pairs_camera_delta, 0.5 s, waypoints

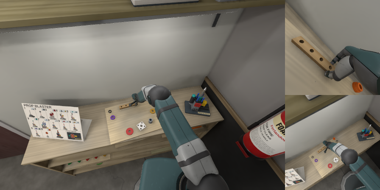R -64 70 1101, -1 63 78, -35 -73 59, 15, tips 16 25 124, 15 64 126, 7 45 62. Base. Head 11 51. Camera 927, 0 -63 -78

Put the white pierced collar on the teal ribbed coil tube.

position x=+0 y=+0 z=+0 rotation rx=+0.0 ry=-0.1 rz=+0.0 grip=+33 thumb thumb_x=-1 thumb_y=-21 thumb_z=+0 index index_x=+0 index_y=+28 index_z=-1 middle middle_x=+0 middle_y=-1 middle_z=+6 | base forward=+0 left=+0 turn_left=+0.0
